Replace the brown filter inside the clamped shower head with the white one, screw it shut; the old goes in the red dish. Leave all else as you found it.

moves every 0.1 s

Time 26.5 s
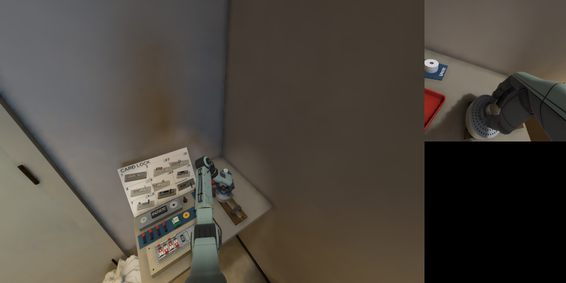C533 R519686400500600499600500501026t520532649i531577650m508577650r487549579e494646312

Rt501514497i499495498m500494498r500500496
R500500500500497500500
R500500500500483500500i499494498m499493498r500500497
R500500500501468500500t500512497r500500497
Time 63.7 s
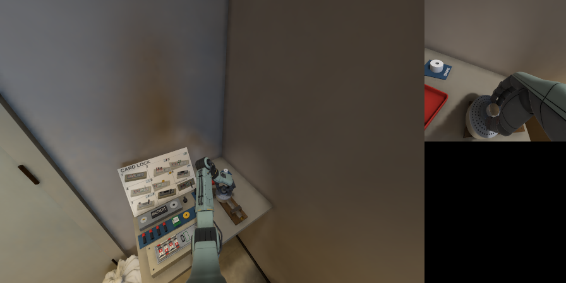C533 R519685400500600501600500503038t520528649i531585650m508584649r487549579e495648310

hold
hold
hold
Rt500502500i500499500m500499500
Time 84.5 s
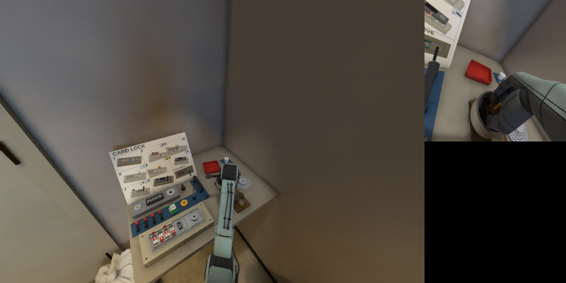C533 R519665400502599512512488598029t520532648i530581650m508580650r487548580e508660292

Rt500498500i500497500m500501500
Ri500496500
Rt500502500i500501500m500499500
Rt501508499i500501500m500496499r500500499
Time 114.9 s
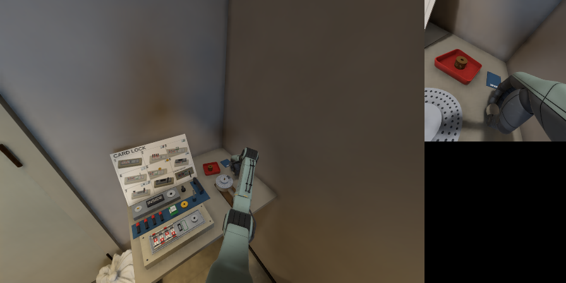C533 R540673427500600500483500599024t520533648i530576650m508577650r487550569e524636318

R500475499e500478501
R500472500r500502498e500477502
R500476500e500478501
R500479500e500478501
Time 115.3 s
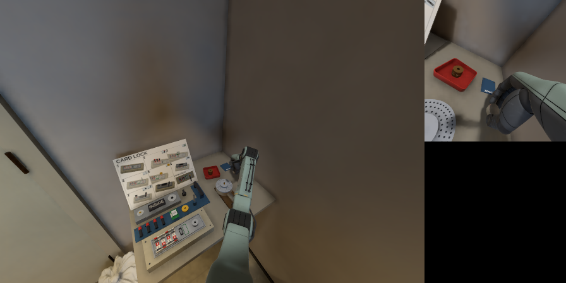C533 R540672427500600500483500599024t520533648i530576650m508577650r487552567e524636318

R500481500e500479500
R500480500e500479500
R500480499e500479500
R500479500e500478500
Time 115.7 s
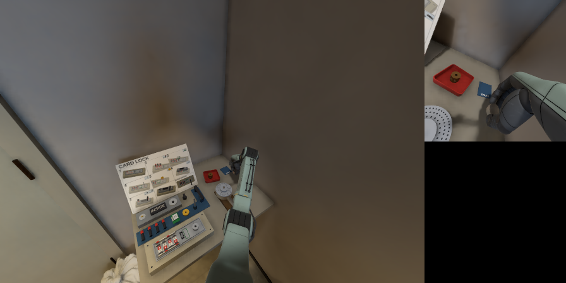C533 R540672427500600500483500599024t520533648i530576650m508577650r487552567e524636318

R500480500e500478500
R499486500e499481500
R499494500
R500499500
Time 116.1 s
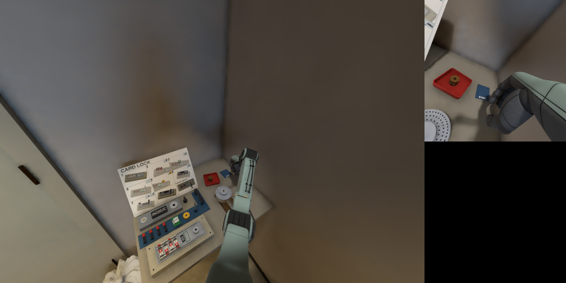C533 R540674427500600500483500599024t520533648i530576650m508577650r487552567e524635318

hold
hold
hold
R495499493500493500500
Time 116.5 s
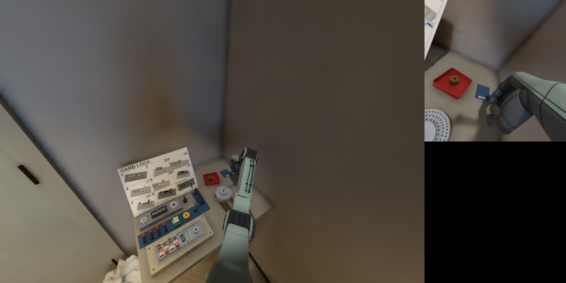C533 R540674427500600500482500598024t520533648i530576650m508577650r487552567e524635318

R490499487500485500500
R488500484500482500500
R488500483500482500500t501510498i500496499m500494498
R488500483499482500500t501511498i499495499
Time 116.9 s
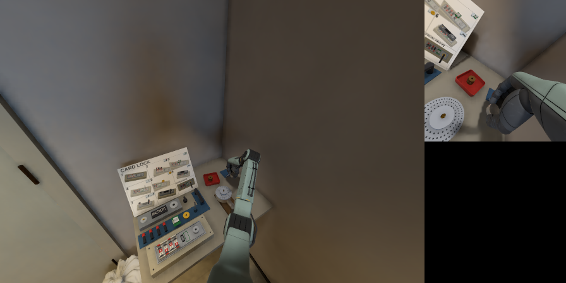C533 R534674420500600501456500590024t520533648i531576650m508576650r487552567e525638316

R487500483499482500500
R487499483499482501500
R488500483499481501500
R488499483500481500500
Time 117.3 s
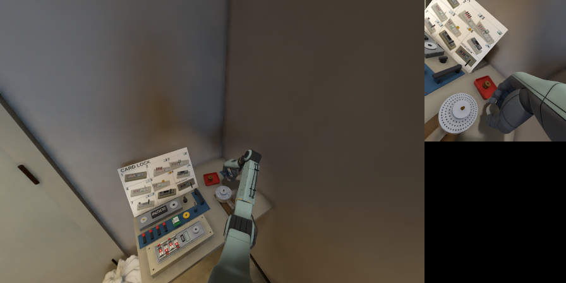C533 R529674412500600501433500574024t520533649i530576650m509576650r487552567e525639315

R488500483500482500500
R487500484499482501500
R487500484499482501500
R488500483499481500500
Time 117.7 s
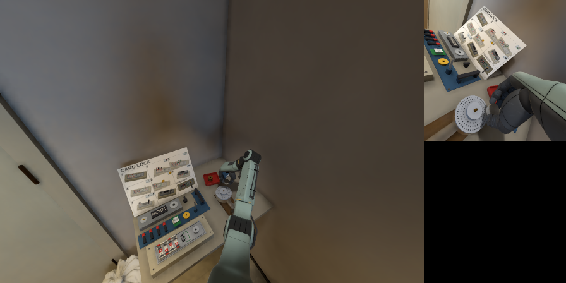C533 R523674405500600501415500552024t520533649i530576650m509576650r487552567e525639315

R488503484499481500500
R491509489499482500500
R495515493499483501500
R497517496499484501500
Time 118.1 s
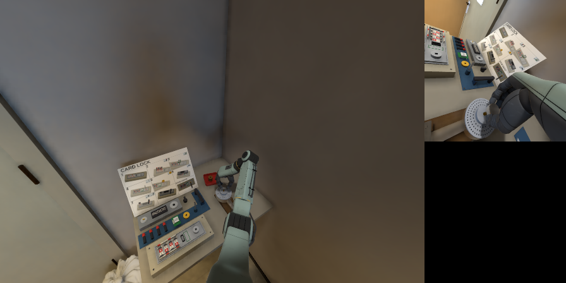C533 R520678400500600500404500527024t520533649i530576650m509576650r487552567e524638316

R499515499500486500500
R500509500500492500500
hold
hold
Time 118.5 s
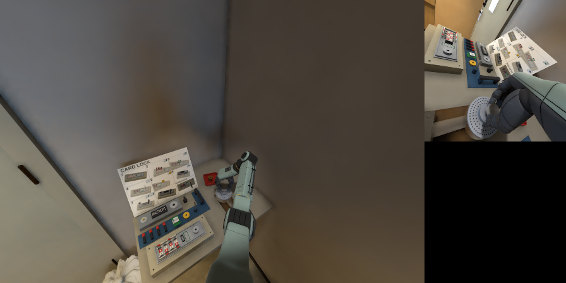C533 R520682400500600500401500517024t520533649i530576650m509576650r487552567e524634319

R500499499500500500500
hold
R500501500
R499503500
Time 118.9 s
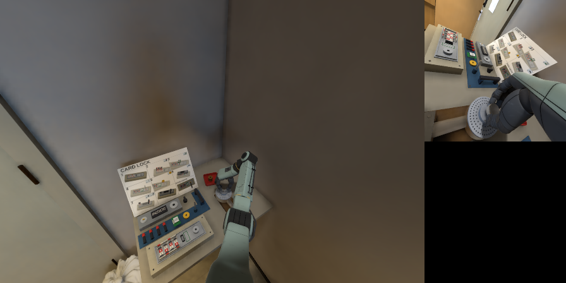C533 R520682400500600500401500517024t520533649i530576650m509576650r487552567e524634319

R499503499
R500503499
R500503500
R500503500
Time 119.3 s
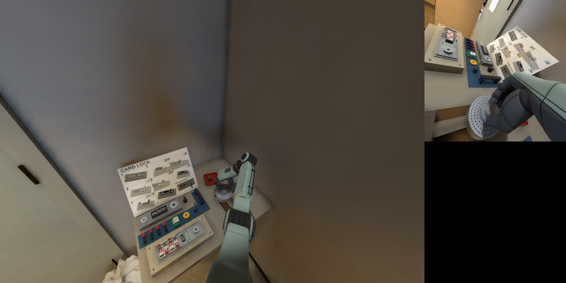C533 R519684400500600500401500517024t520533649i530576650m509576650r487552567e524635319

R500503500
R500503500
R500503500
R500504500
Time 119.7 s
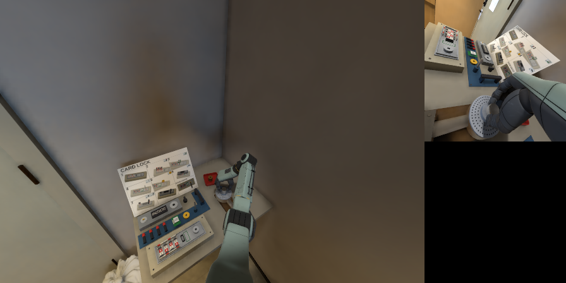C533 R520685400500600500401500517024t520533649i530576650m509577650r487552567e524635319

hold
hold
hold
R500501500500508500500
R499501500500517499500
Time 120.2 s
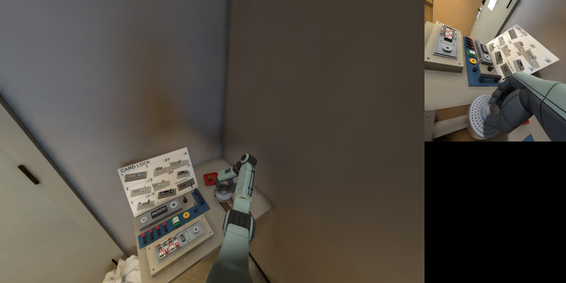C533 R520685400500600500402500522023t520534649i530575650m509576650r487552567e524637317

R500501500500526499500
R500501500500533500500
R500501500500537500500
R500501500500539500500
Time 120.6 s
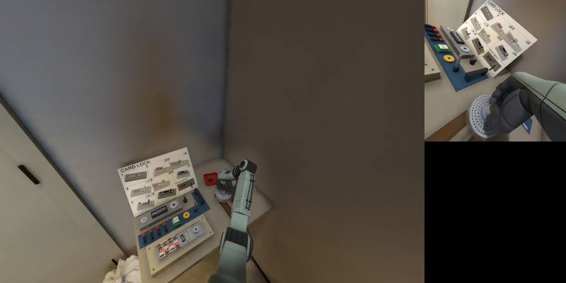C533 R519685400501600499423501563023t520534649i530575650m509577650r487552567e520649306

R500501500500539500500
R500502500500539500500
R501502500501538500500
R501501500501537499500
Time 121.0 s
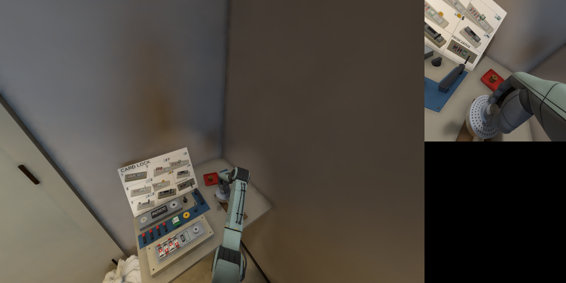C533 R519685400499600500471500596023t520534649i530575650m509576650r487552567e513658295

R500501500500537499500
R500501500500537500500
R501502500500536500500
R501501499500536499500
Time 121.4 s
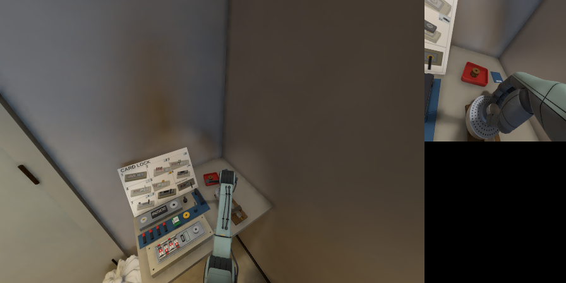C533 R519685400499600500526501597023t520534649i530575650m509576650r487552567e506661292

R500501499500537499500
R500502500500537499500
R500501500499537499500
R500501499499538500500
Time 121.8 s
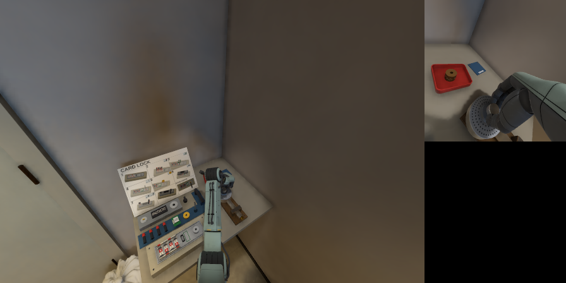C533 R519685400499600500573500568023t520534649i530576650m509577650r487552567e500659296

R500502500500539500500
R500501499499540499500
R500501499499540499500
R500501500499535500500
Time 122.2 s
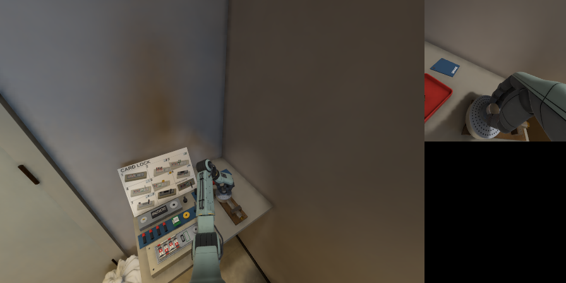C533 R520686400500600501599500514023t520534649i530575650m509576650r487552567e495650308

R500501499499521500500
hold
hold
R500500500500500500500
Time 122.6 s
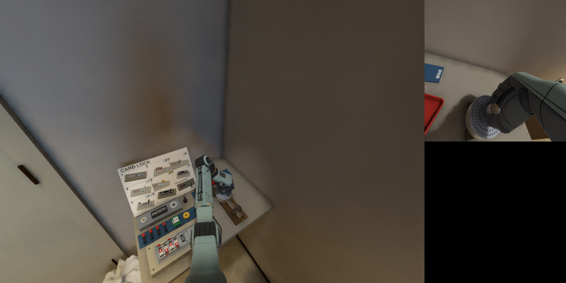C533 R519686400500600500600500495023t521534649i530575650m509576650r487552567e494645313

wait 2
R500500499
hold
R500500500
hold
